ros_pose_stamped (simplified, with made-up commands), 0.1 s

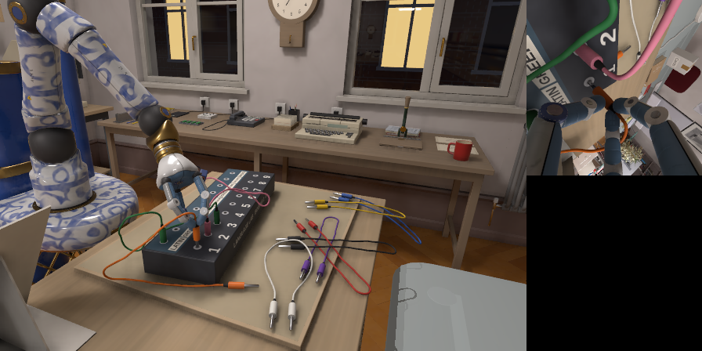R 556 -27 134, 66 -32 -68, 61 -30 73, 9, tips 0 -21 146, 8 2 147, -8 2 147. Base. Camera 983 -508 478, -45 81 -36, 87 49 1
pose: {position: {x: 0.5557, y: -0.0267, z: 0.1337}, orientation: {x: 0.776, y: 0.487, z: 0.213, w: 0.339}}
gripper: {position: 0.0091}
thumb: {thumb_x: 0.0000, thumb_y: -0.0208, thumb_z: 0.1463}
index: {index_x: 0.0083, index_y: 0.0021, index_z: 0.1467}
middle: {middle_x: -0.0080, middle_y: 0.0018, middle_z: 0.1466}
base: {forward: 0.0000, left: 0.0000, turn_left: 0.000}

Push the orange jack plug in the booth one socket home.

pose: {position: {x: 0.5560, y: -0.0267, z: 0.1321}, orientation: {x: 0.777, y: 0.487, z: 0.212, w: 0.338}}
gripper: {position: 0.0159}
thumb: {thumb_x: 0.0000, thumb_y: -0.0204, thumb_z: 0.1464}
index: {index_x: -0.0135, index_y: -0.0008, index_z: 0.1339}
middle: {middle_x: 0.0138, middle_y: -0.0001, middle_z: 0.1338}
base: {forward: -0.0001, left: 0.0001, turn_left: 0.000}
